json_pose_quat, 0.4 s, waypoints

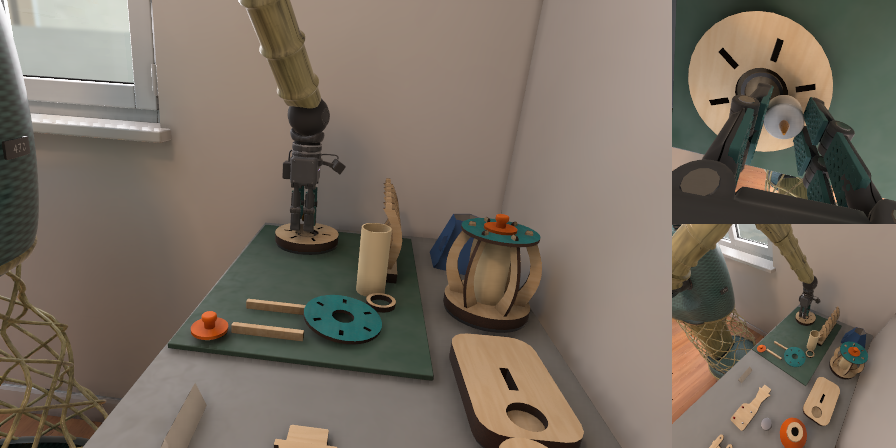R 654 215 78, -1 -1 -100, -16 -99 1, 33. Camera 624 -708 389, 11 94 -32, 99 -9 7
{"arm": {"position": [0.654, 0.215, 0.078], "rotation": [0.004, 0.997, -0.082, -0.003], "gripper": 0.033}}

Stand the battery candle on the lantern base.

{"arm": {"position": [0.666, 0.238, 0.073], "rotation": [0.001, 0.995, -0.099, 0.000], "gripper": 0.032}}
